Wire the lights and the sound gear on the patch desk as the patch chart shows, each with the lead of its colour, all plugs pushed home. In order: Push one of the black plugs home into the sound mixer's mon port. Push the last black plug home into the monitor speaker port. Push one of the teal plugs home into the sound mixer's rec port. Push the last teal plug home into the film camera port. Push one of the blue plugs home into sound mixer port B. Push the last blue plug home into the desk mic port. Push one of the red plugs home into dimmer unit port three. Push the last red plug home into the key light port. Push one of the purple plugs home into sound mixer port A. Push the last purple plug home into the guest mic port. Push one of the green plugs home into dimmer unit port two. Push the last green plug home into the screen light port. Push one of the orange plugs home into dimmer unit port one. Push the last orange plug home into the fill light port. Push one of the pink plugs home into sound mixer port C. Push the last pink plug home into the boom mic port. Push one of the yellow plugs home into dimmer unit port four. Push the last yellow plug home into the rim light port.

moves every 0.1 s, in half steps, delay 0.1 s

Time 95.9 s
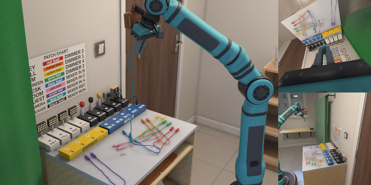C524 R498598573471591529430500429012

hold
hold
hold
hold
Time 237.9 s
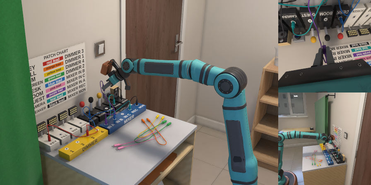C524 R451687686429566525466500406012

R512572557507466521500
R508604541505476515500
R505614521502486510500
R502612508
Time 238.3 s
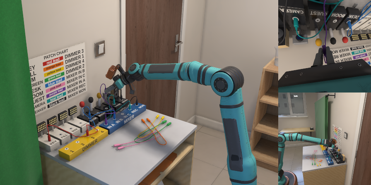C524 R453702694420558515482500402012

R502590502
R504566499
R504542499
R504524499
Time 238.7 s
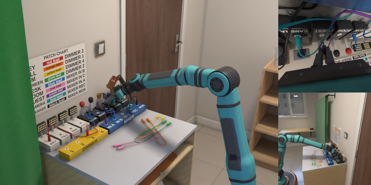C524 R453715694419558514483500402012

hold
hold
R502498498
hold
hold
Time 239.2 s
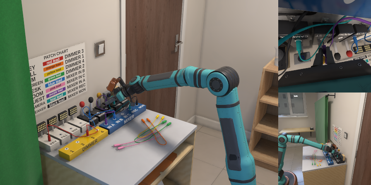C524 R453716694420558514483500402012

hold
R502502500
R502508500500500502500
R502512500
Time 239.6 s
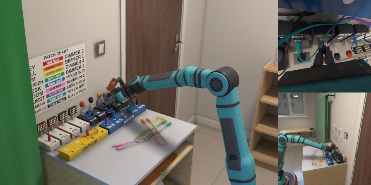C524 R453717694419558514483500402012

R502512500
R502510500
R502508500
hold
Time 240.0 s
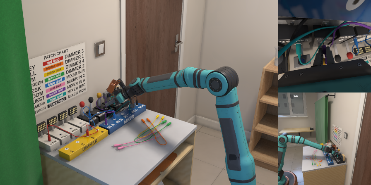C524 R453719694419557514483500402012

hold
hold
R502512500
R502522500
R502528500
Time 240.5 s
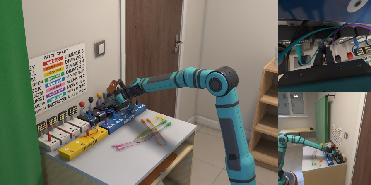C524 R453719694419557514483500402012

R502528500
R502526500
R502522500
hold
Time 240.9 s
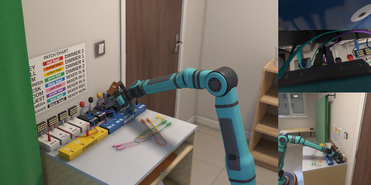C524 R453722694418556514483500402012

hold
hold
R500506500
R502498500
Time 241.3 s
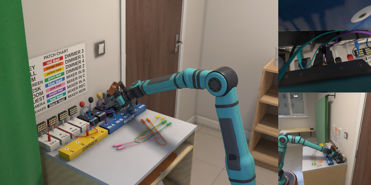C524 R453722694418555514483500401012

R502496500
R502498500
hold
R502498500
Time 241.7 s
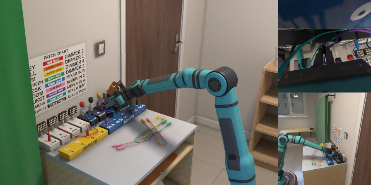C524 R453722694419557514483500401012

hold
hold
R502498500500500500514
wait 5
R530460495499500496500
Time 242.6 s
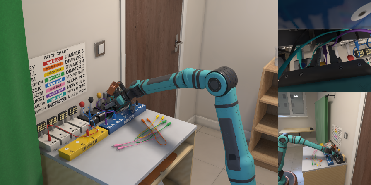C524 R453722694419557514483500401026

R553424489499500492500
R571392475497504480500
R573390463495508470500
R580412447493514461500
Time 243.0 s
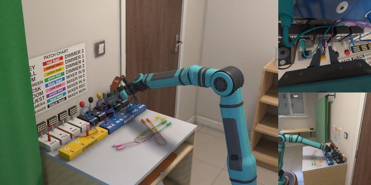C524 R460711692422562514482499402026

R595438431492518455500
R610456418489522455500
R619468411487524454500
R622474406486524454500
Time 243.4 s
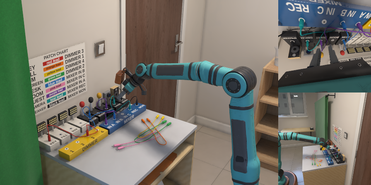C524 R477701679443580517471499404026

R622478405484524455500
R624478405483524455500
R622478405481524456500
R622478404480524456500
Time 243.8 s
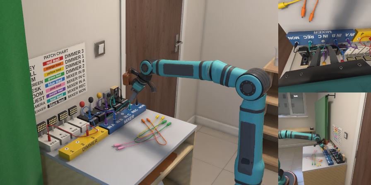C524 R496697665466593515458500409026

R619478404479524459500
R609480410479522462500
R598482420480520468500
R576486437482514473500
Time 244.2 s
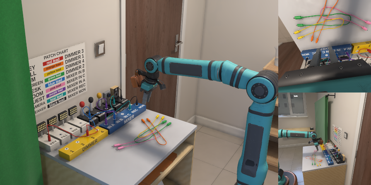C524 R514694650487599508447500415026

R557490452487510480500
R537492469491506487500
R521496481494504492500
hold
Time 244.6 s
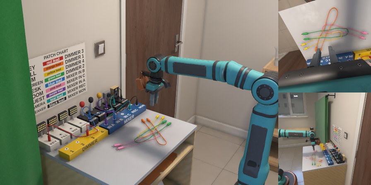C524 R521693644496600503443501418026

hold
hold
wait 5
R505504504499492498500
R509508509497482495500
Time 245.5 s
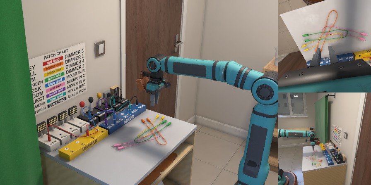C524 R522693644497600502443500418026

R515516514494470492500
R519520519492462488500
R522522522494456485500
R524522524493454483500
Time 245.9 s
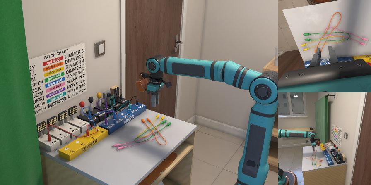C524 R524696646502600499457500410026

R522524525495452483500
R522524526496452482500
R522524525497452482500
R524524525498454482500
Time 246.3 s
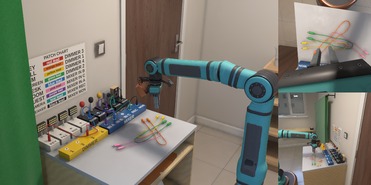C524 R527700650512599498482500402026

R522524525499454482500
R522524526501454484500
R523524526502452484500
R521524525503452484500
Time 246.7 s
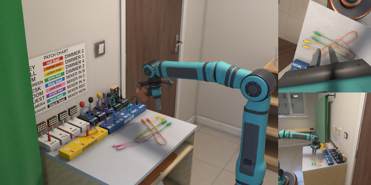C524 R530704655521598502508500400026

R521524525504452482500
R520524526505454483500
R520524526506454483500
R521524526507454483500
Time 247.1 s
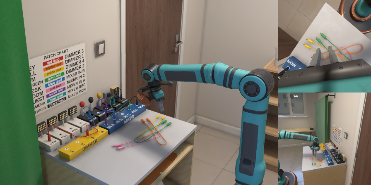C524 R533708659529595510534500406026

R520524525508452484500
R521524525510452485500
R520526525511452485500
R520530525511454486500
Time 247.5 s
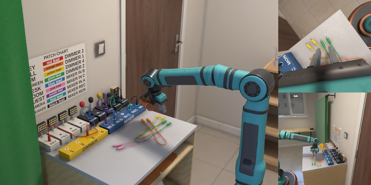C524 R536713663533592523557500418026

R517538520512460487500
R514548517515466486500
R510550510514478488500
R506548506512486492500
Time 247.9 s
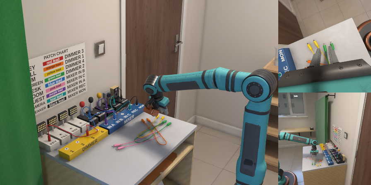C524 R539718667533588535573500431026

R504534502509494495500
R503520500
hold
hold
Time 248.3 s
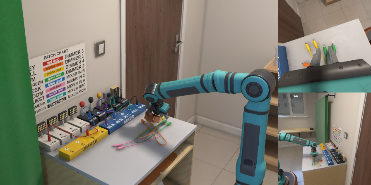C524 R539725667535584542577500436026

hold
R502512499497502503494
R500524500494504505500
R500530500494504505500
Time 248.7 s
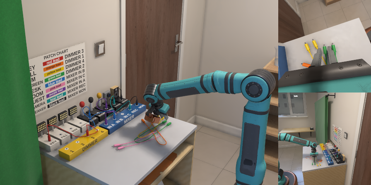C524 R539727667534585541576500435020

R500524500495504504500
R502520499
R502518499
R502516499
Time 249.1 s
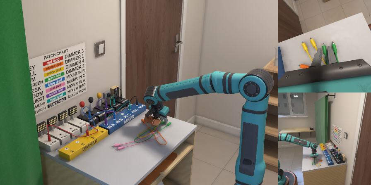C524 R539731667534586538575500434020

R503512500
hold
hold
R502500499
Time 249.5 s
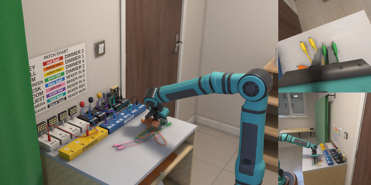C524 R539733668534586538575500434020

hold
hold
hold
hold
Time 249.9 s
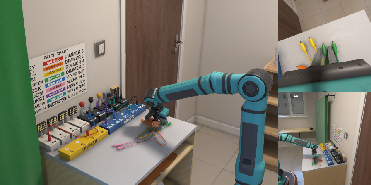C524 R539733667534586538575500434020

R502498499500500500480
hold
hold
hold
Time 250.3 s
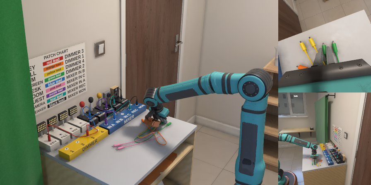C524 R539733667534586538575500434012

hold
hold
R502454496491500508500
R499410493483502515500
R493372480476508524500
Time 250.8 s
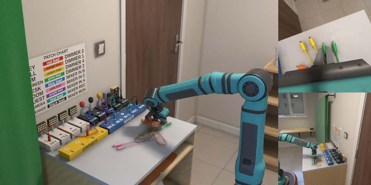C524 R539731667533587536575500434012

R485362465473512527500
R474366448473520527500
R465374431475524526500
R458382415476530527500
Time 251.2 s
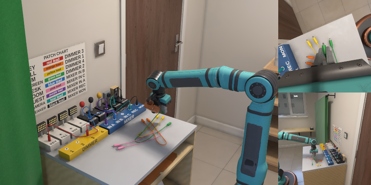C524 R536710662521595522570500429012

R455388405477534528500
R452392403478536528500
R453392402479536529500
R453392403482536529500
